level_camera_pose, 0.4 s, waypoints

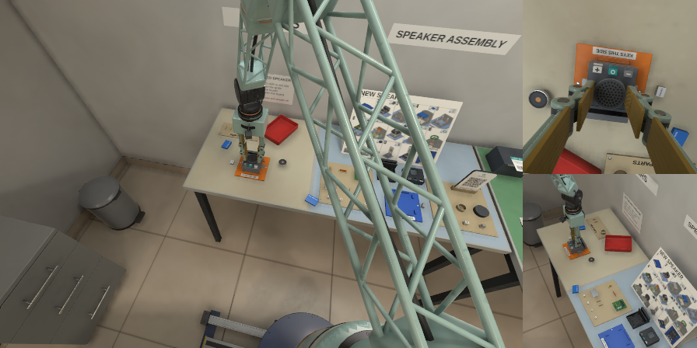R -40 821 687, 0 100 0, -98 0 22, 50. Base. Camera 901, 0 81 58, 100 0 0
R490705422500600500402500522050 B500500500

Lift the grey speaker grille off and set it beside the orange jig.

R490696421500600500402500522038
